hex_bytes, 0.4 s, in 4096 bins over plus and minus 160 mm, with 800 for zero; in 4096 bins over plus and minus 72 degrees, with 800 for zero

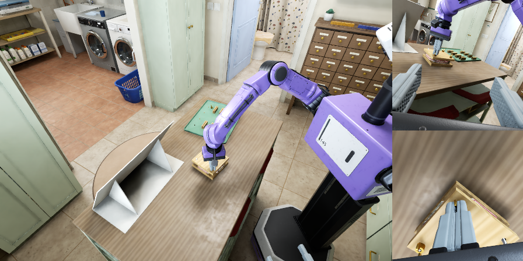R 72 792 622, 0 100 -1, -99 0 -16, 2. L 265 706 221, -27 -6 96, 96 -13 26, 94. Base. Camera 868, 0 67 74, 100 1 0

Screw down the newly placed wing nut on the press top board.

8008057FF7FD7FB88481E800800800800800800000800800800
